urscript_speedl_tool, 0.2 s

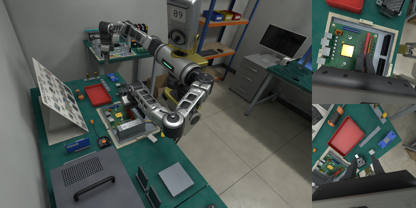R -245 558 1033, 0 100 0, -3 0 100, 41. L -76 707 778, -22 91 34, 84 0 54, 5. Base. Camera 777, 8 64 76, 99 -13 0

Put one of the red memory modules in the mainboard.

speedl(in_tool([0.000, 0.000, 0.000, 0.00, 0.00, 0.00]), a=5) # right
rq_move(160) # right
speedl(in_tool([-0.009, 0.000, 0.019, 0.00, 0.00, 0.00]), a=5) # left
rq_move(254) # left
set_base([0.000, 0.000, 0.00])
